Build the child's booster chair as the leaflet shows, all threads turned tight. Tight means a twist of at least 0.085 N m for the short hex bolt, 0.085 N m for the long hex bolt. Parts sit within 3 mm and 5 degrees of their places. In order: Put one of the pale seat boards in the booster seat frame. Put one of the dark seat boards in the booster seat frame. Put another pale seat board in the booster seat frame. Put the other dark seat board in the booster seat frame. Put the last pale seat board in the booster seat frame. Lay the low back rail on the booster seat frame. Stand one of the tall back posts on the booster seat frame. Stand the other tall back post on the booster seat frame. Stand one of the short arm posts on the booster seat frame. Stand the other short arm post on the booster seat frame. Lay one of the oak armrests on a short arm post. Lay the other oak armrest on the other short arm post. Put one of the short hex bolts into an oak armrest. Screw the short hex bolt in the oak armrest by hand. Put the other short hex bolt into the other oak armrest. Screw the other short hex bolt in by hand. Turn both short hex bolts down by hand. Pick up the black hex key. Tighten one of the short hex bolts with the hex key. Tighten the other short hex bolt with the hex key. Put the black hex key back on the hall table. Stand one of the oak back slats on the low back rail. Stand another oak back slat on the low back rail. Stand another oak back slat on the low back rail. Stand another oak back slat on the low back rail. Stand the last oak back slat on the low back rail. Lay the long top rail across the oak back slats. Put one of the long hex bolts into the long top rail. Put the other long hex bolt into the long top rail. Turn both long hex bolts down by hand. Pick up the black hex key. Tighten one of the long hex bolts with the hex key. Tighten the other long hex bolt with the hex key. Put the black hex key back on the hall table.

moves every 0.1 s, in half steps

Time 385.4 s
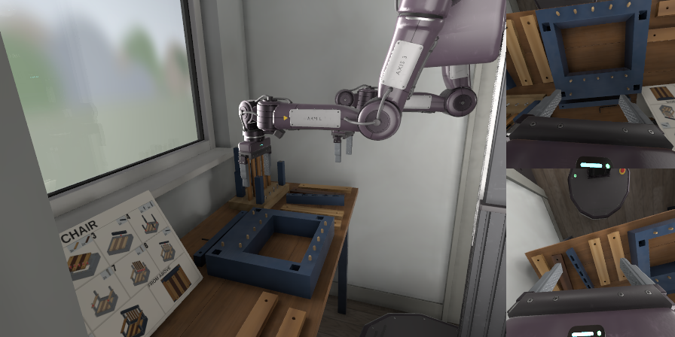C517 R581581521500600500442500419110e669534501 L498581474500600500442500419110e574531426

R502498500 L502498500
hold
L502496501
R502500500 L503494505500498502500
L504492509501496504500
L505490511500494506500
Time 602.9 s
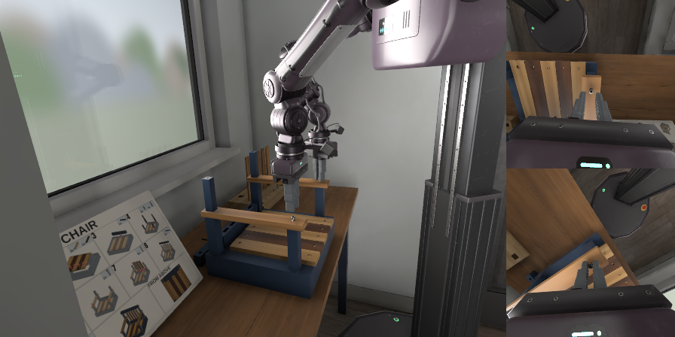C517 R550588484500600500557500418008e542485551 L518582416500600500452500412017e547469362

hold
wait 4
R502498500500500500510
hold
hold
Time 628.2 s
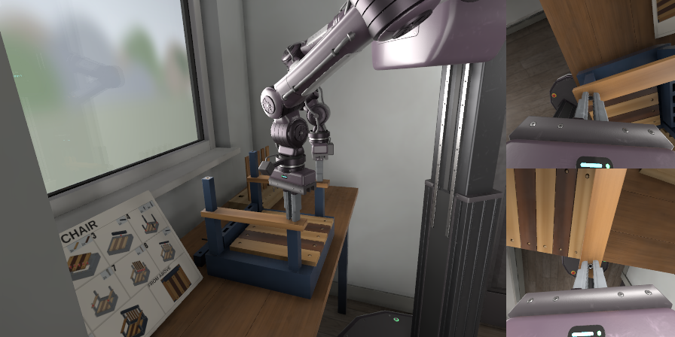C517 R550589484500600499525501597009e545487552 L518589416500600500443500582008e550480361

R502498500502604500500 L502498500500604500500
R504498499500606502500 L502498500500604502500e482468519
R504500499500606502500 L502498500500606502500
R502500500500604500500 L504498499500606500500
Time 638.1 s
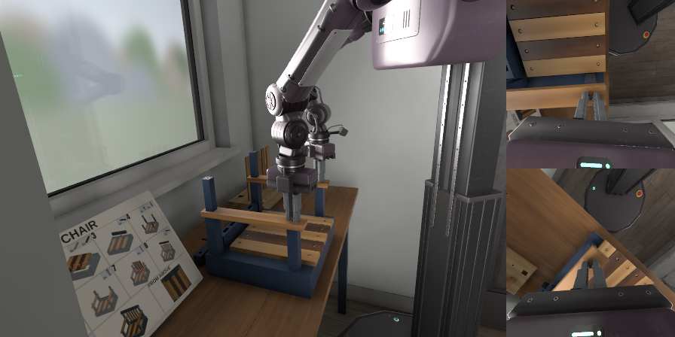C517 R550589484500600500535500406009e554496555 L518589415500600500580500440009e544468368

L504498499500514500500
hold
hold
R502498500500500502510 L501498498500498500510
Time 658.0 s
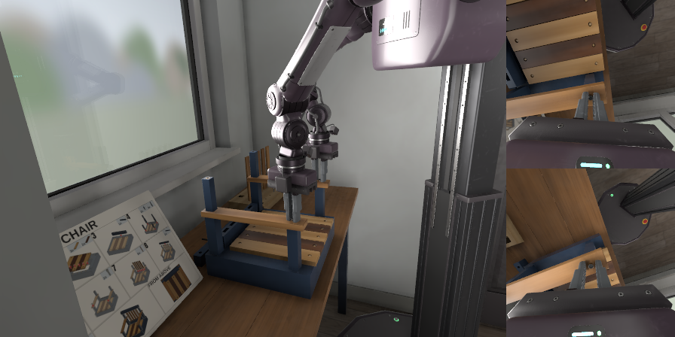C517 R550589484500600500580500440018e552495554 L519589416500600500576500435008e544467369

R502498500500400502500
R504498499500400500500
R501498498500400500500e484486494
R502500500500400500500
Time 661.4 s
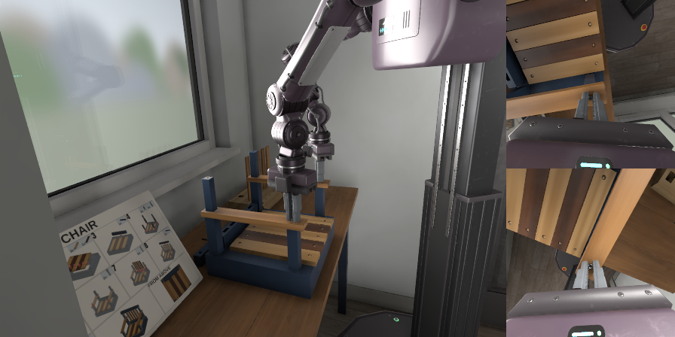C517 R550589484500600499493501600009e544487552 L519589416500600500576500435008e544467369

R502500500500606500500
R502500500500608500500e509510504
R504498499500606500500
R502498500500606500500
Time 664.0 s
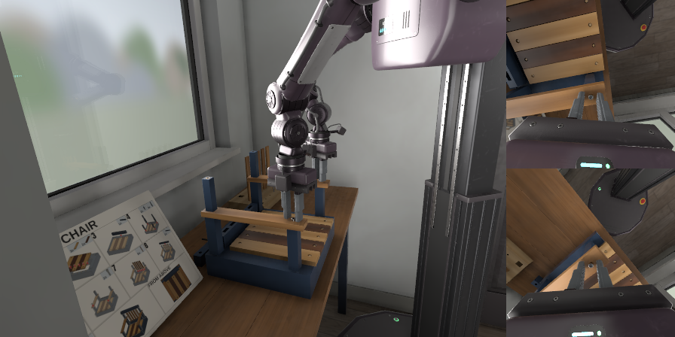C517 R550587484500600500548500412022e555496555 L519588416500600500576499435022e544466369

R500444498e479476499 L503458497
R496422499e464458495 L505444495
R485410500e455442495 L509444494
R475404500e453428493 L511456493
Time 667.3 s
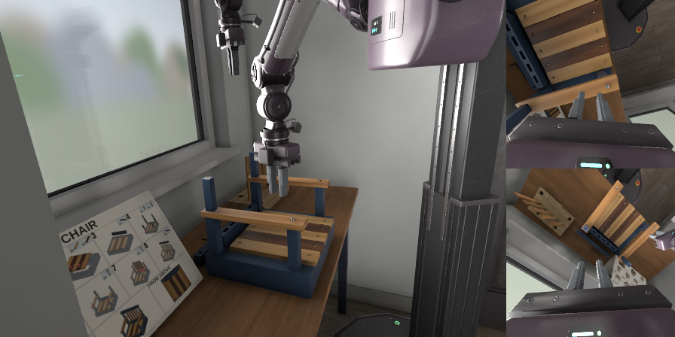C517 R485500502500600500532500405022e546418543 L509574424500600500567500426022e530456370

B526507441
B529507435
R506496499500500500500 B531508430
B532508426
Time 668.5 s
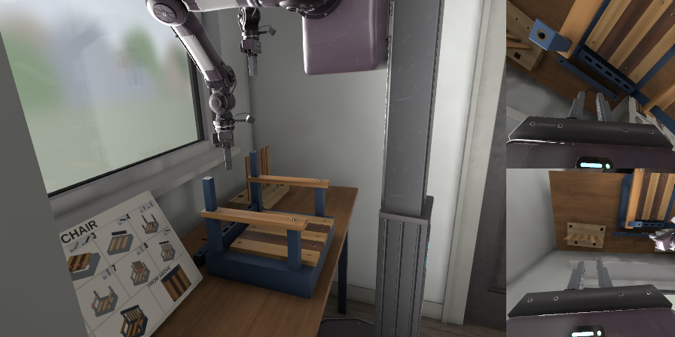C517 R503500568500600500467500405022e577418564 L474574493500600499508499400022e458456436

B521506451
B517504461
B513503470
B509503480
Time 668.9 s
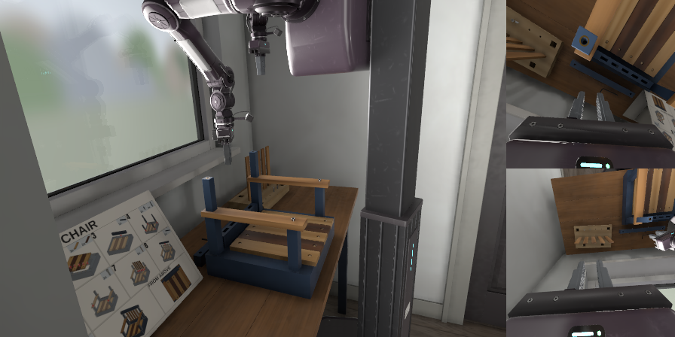C517 R511500578500600500457500410022e584418566 L473574506500600499496499400022e450456454

B504502490
hold
hold
hold
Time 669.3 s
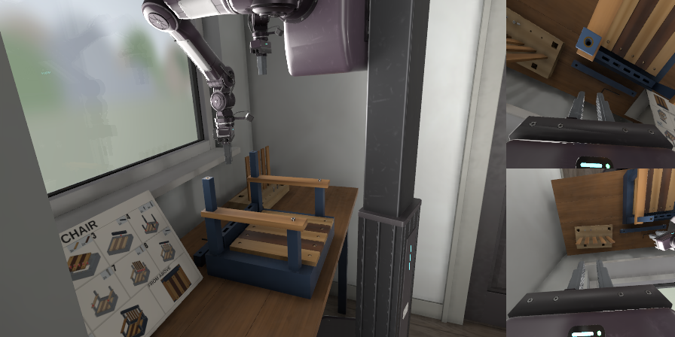C517 R512500578500600500456500410022e585418566 L474574507500600500495500400022e449456456

hold
hold
L494504491500492500497
L487514483500484500500
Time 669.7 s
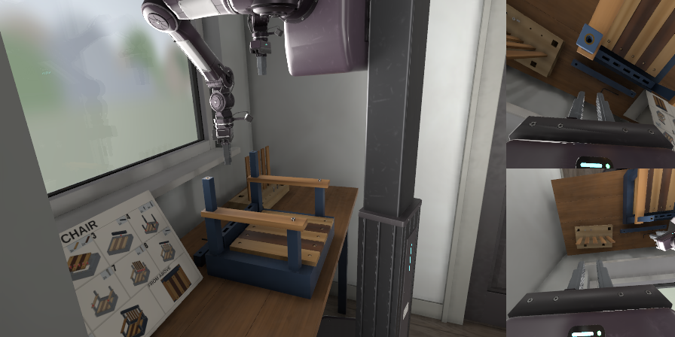C517 R511500579500600500456500410022e585418566 L472575506500600499500499400022e449456455

L480526472500476500500
L477536465500468500500
L472540464502466500500
L472540464502466500500e485548458
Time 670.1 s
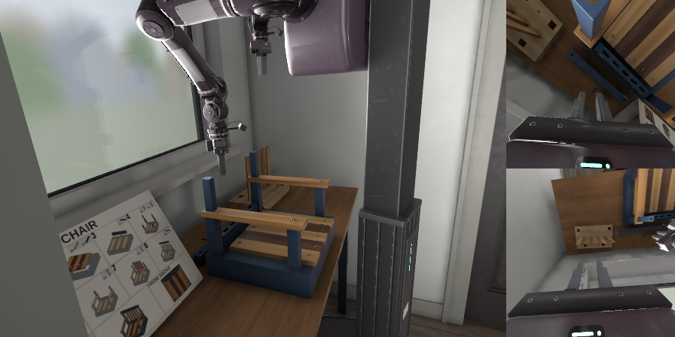C517 R511500579500600500456500410022e585418566 L467583499500600500523500403019e446462450

L472540464500464502500e489548457
L472542462500464502500e493540465
L472540464500464500500e494542460
L473540466500464500500e498544459
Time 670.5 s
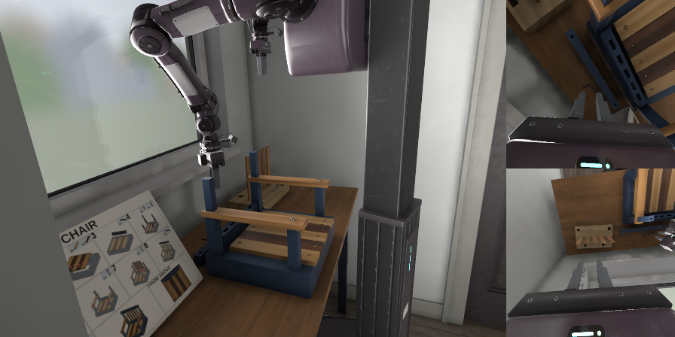C517 R511500579500600500456500410022e585418566 L460593492500600500549499413019e443472440

L473540466500466500500
L473540466500466500500
L473540466500464502500
L472540464502464501500
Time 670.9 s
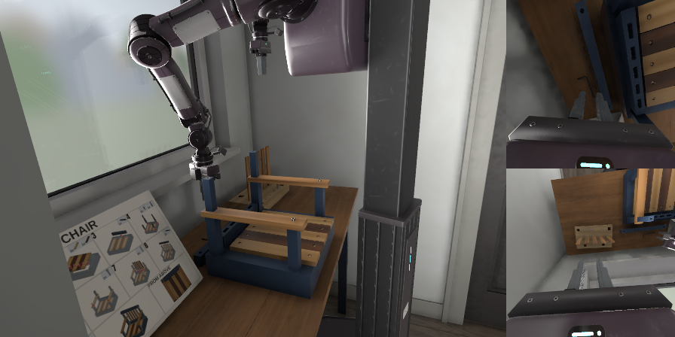C517 R511500579500600500456500410022e585418566 L454602484500600500571500430019e443479433

L475542465502466500500
L475546465500466500500
L475558465500464500500
L475572465500466500500
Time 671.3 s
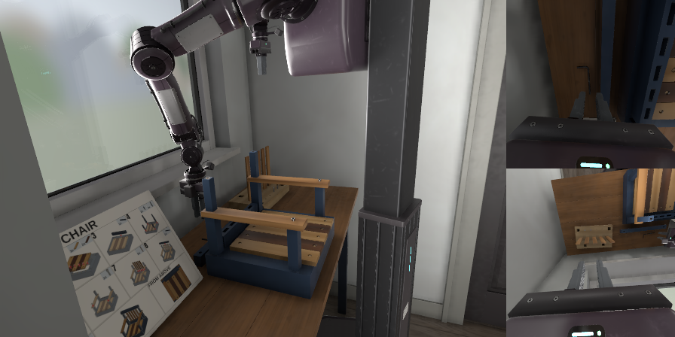C517 R511500578500600500456500410022e585418566 L448614477500600500587499451019e445486429

L481582474500474500500
L488582485502482501500
L494566491
L499546496500498502500
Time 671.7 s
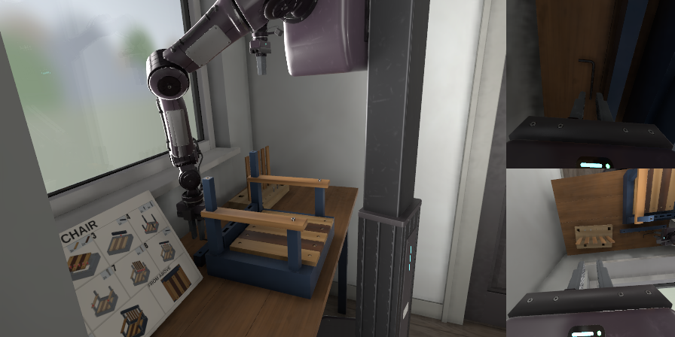C517 R511500579500600500456500410022e585418566 L445630474500600500592500461019e451497432

L502522500
hold
hold
hold
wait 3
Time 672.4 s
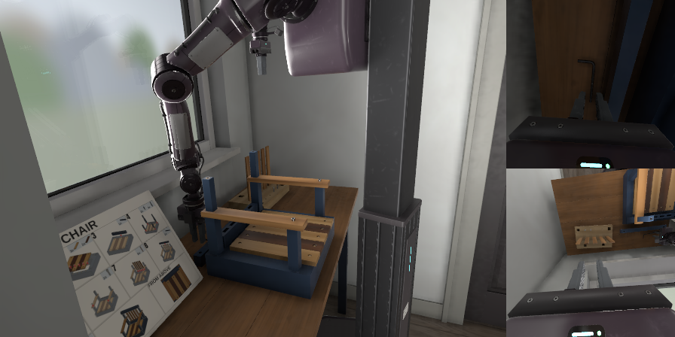C517 R511500579500600500456500410022e585418566 L445633474500600500592500461019e453500433

hold
L503516497
L505532497500500498500
L505536497
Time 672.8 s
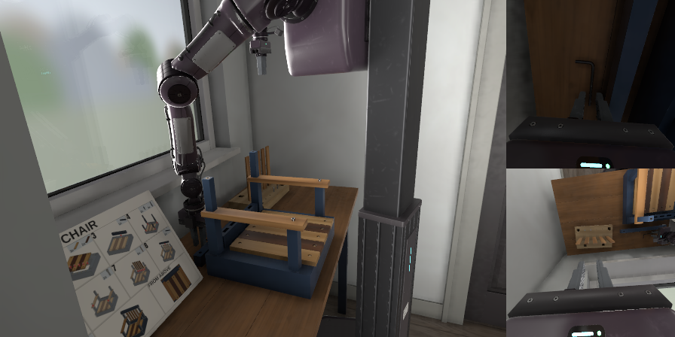C517 R511500578500600500456500410022e585418566 L445637473501600500592499461019e455503435

L501528498
L501516498
hold
hold
hold
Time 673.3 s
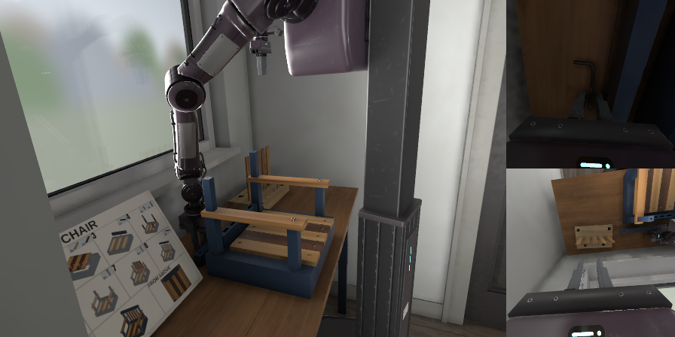C517 R511500579500600500456500410022e585418566 L445641473501600500592499461019e459506437

L502498500500500500481
hold
hold
L501498498
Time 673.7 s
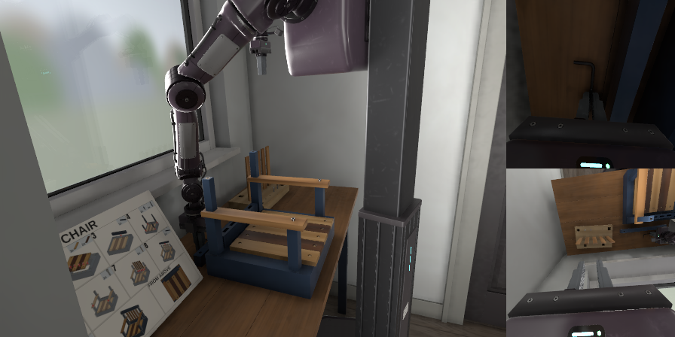C517 R511500579500600500456500410022e585418566 L445641474501600500592499462005e459506437

hold
hold
R501498496 L501494498
R500494492502492500500 L501478498
R498494484506484500500 L502456500
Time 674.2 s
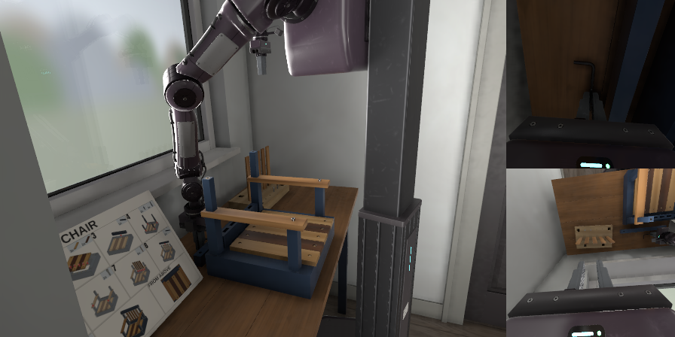C517 R511500578500600501458501409022e584418566 L445639473501600500592499461004e457505436

R494496475508476500500 L500430498
R492498469510468499500 L501410496
R492498469511466501500 L501400498
R492500469511466501500 L502396500
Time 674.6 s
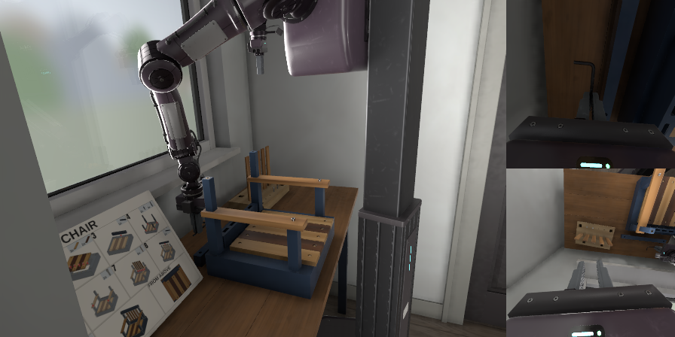C517 R509499572499600508479508403022e584416564 L445621473500600500592500461004e447491427

R492500469512466499500 L502396500
R490500469513464501500e484484486 L502396500
R490500468511464501500 L501394498
R492498467511466501500 L501394498
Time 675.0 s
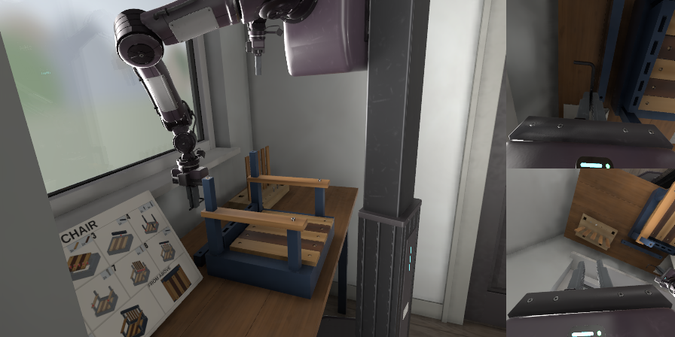C517 R507500567496599516503516401022e582413562 L445600474500600500592500461004e442477418

R490498469511466501500 L501396498
R490500469509466504500 L502396500500498500500
R490500468509466504500 L507396502499496496500e497450478
R490498469511466503500 L514394505498494492500
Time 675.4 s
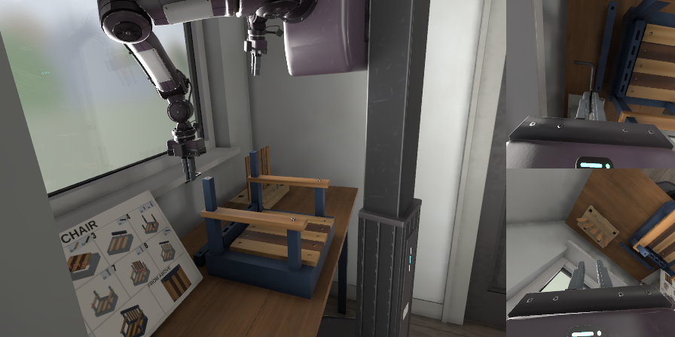C517 R504500560490597521528523407022e581411560 L445577473501600501593500462004e440466410

R490498469509464504500 L523398509499488488500
R490500468510464506500e498492492 L530400513500482484500
R490500468510466506500 L537406515501478479500
R490498468508466506500 L544414518500476475500e500468498
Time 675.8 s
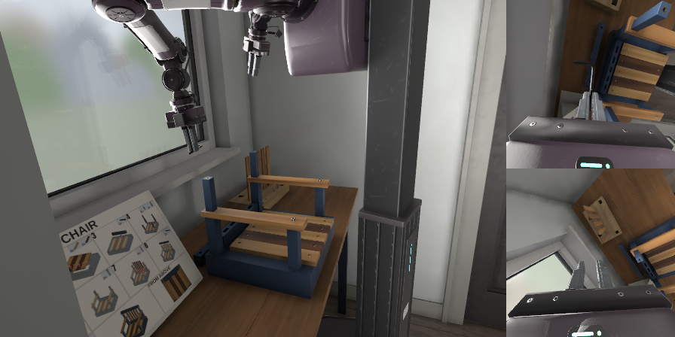C517 R500500552479594525553533422022e581409559 L451552476513599502596488475004e441459405

R487498466508466508500 L546426519502474475500e500466502
R488498468508466508500 L545434522502474475500
R489498466506464509500 L545442522501474473500
R489498464506464509500 L544446520501474473500
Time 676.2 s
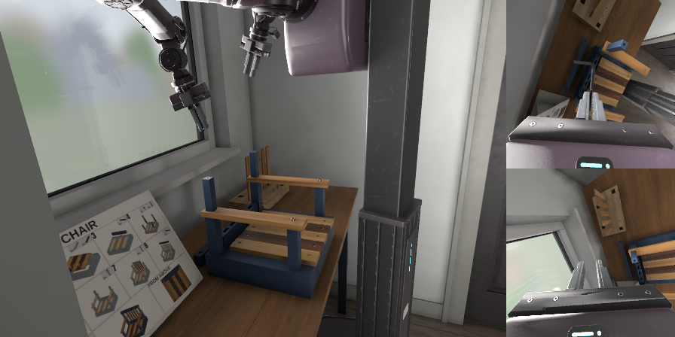C517 R497499544467591524570541441022e582409559 L461537480531595507595469494004e441454403

R489500466506466509500 L545448522502474475500
R489498466505466511500e510506506 L545450522502476475500
R489498464503464512500e512506507 L545450522502476475500
R489498464502466510500 L545448522502474475500
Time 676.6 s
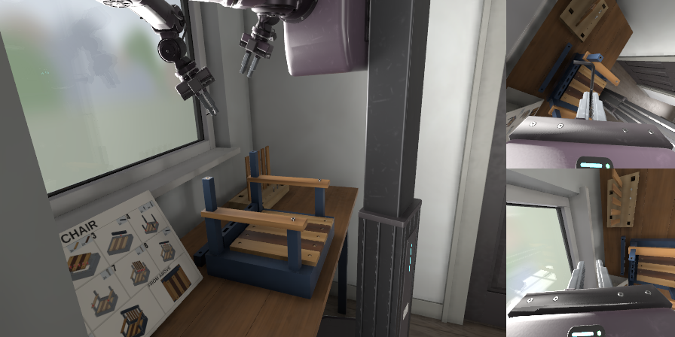C517 R493499537454587517580548464022e585410560 L470526485547587515587451511004e442454400

R489498464502466510500 L543448522502474475500
R489498464503466512500 L540450521502474475500
R490500461501464512500 L540450521502476475500
R490498461501464512500 L538452519502478477500
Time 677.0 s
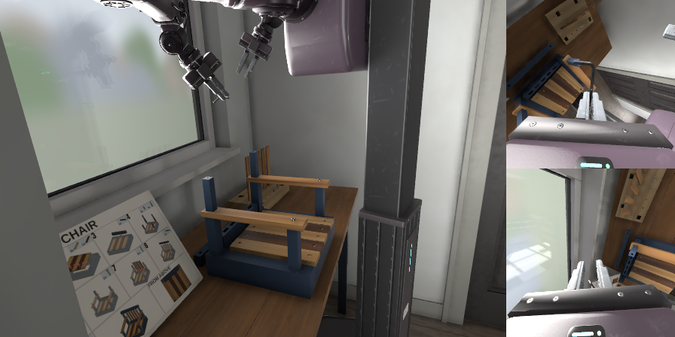C517 R490499530446584507582555484022e587413563 L478516489557578525574438525004e443456395

R491498463501466510500 L531464515502482483500
R491498463501466510500e507516513 L523474511501486487500
R490498461499466513500e507518513 L512486505
R490498461499466513500e503520514
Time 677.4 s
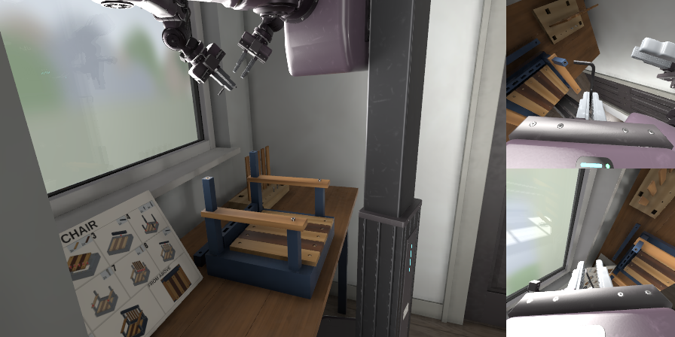C517 R487499520438578490578562509022e589417566 L484509492563570534562429533004e444457392

R492498461499464511500
R492498461499464511500 L504500499
R486506462499468511500
R482514461499472511500
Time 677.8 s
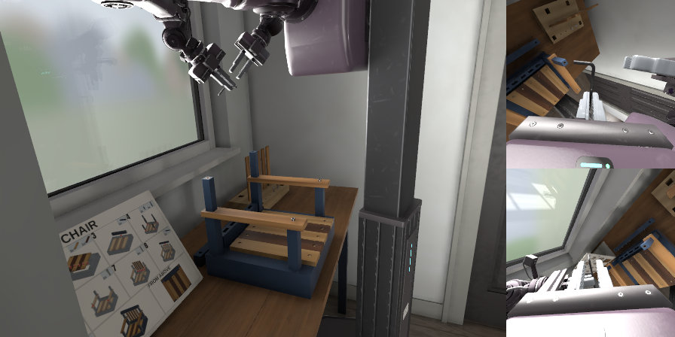C517 R485499513437573475569568526022e587422568 L484509492563570533562429533004e444457392

R477520467500482506500
R478524477500492502500
R486514487
R499504496e491498498
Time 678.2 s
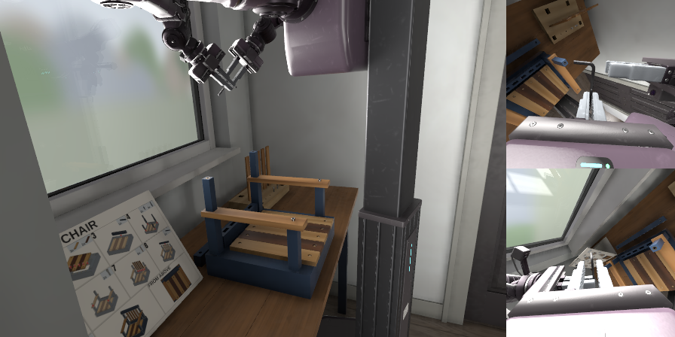C517 R479504506438571467563570533022e579424569 L483509492563570533562429533004e444457392

R506498500499500502500e500498498
hold
R504498501 L504498501
hold
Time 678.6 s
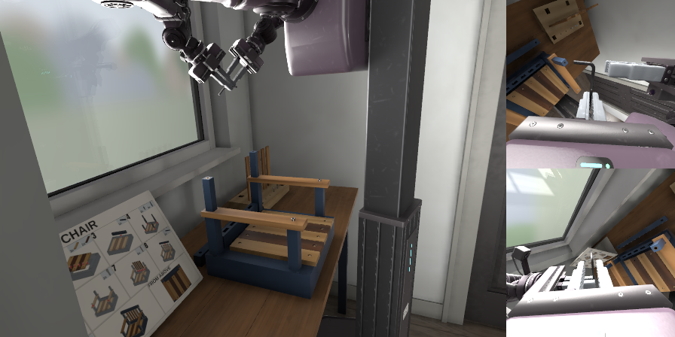C517 R480504506437571467562571533022e580424569 L484509492563570533562429533004e444457392

hold
R502500500 L502500501
R504500501
L504500501
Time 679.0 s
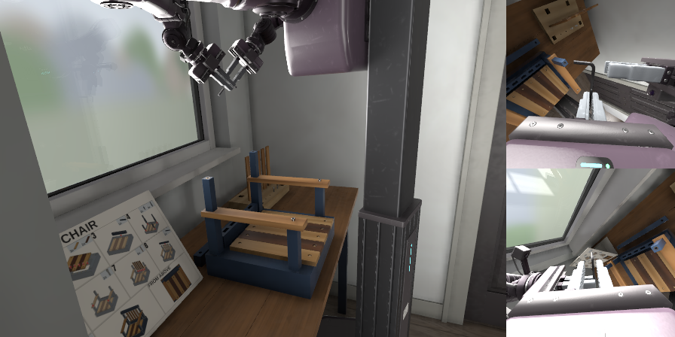C517 R479504507438571467562571533022e580424569 L484509493563570533562429533004e444457393

hold
hold
hold
hold
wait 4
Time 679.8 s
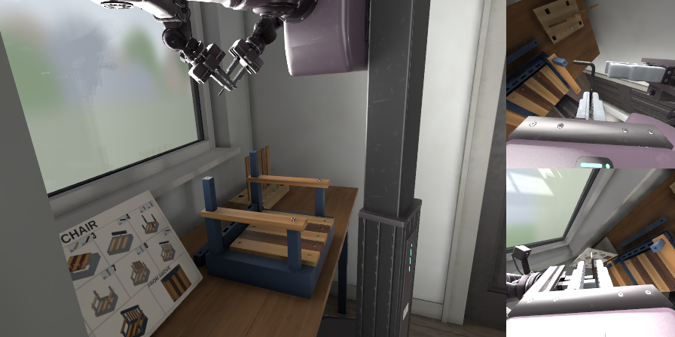C517 R479504507437571467562571533022e580424569 L484509493563570533562429533004e444457393

R499510494
R494522491
R489524490
R485518489500502502500
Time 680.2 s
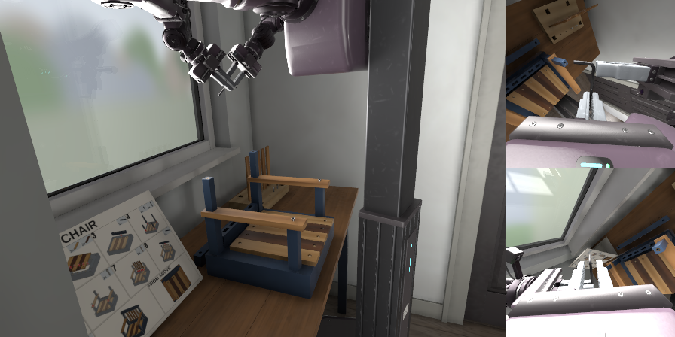C517 R477509505437571467562571533022e576425569 L484509493563570533562429533004e444457393

R487516489
R490514492
R497508497
hold
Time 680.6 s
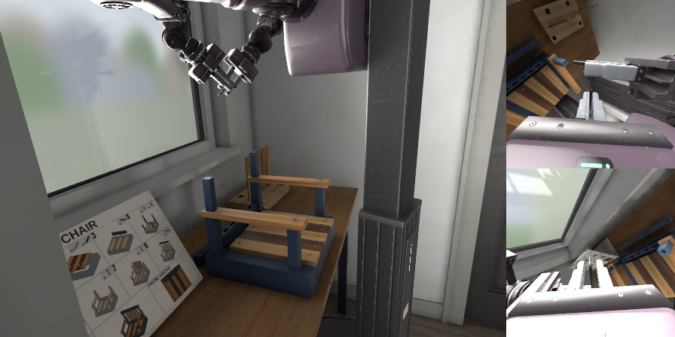C517 R475511504437570467562571533022e571427569 L484509493563570533562429533004e444457393

hold
R504498499
hold
R502498500500500500478
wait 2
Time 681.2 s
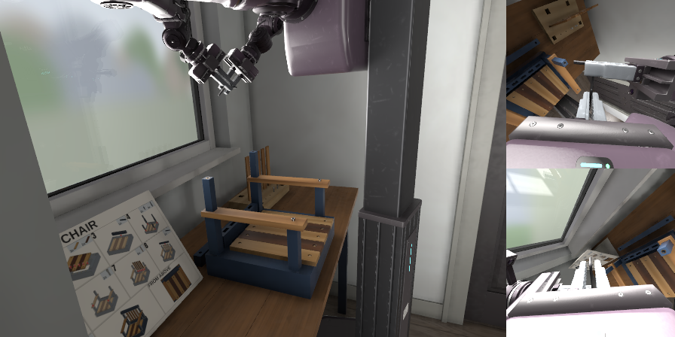C517 R474511504437570467562571533008e571427568 L484509493563570533562429533004e444457393

hold
hold
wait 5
R506498500
hold
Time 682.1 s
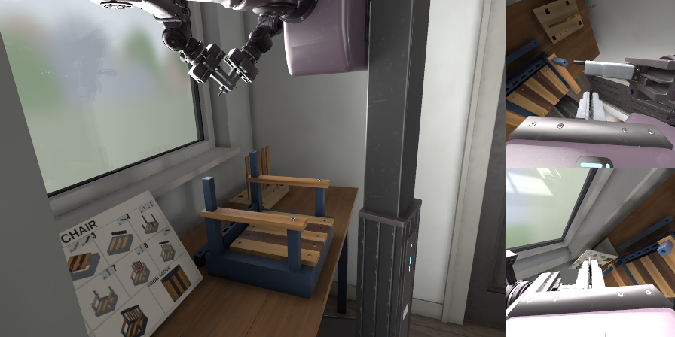C517 R475511504437570467562571533004e571427569 L484509493563570533562429533004e444457393

hold
hold
L502500500500500500516
hold
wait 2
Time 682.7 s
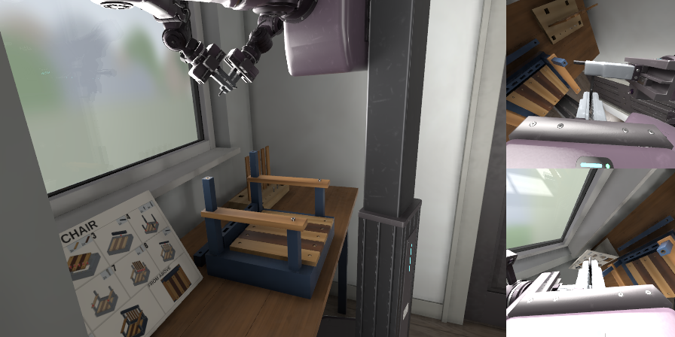C517 R475511504437570468562571533004e571427568 L484509493563570533562429533007e444457393

hold
hold
L499490496
L485476489
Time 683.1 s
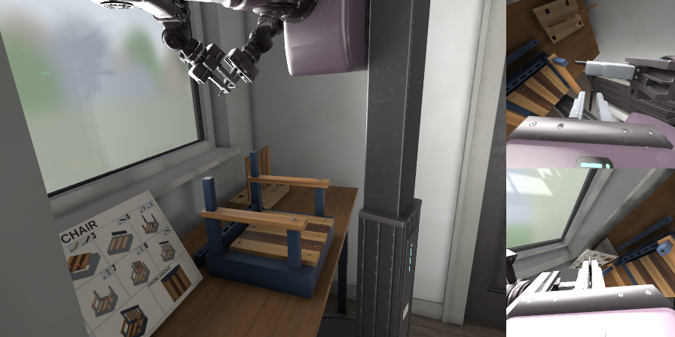C517 R475511504437570467562571533004e571427569 L483509493563570533562429533020e444457392

L471468483497498505500
L463468476494498510500
L460474473490498517500
L460486473484496525500
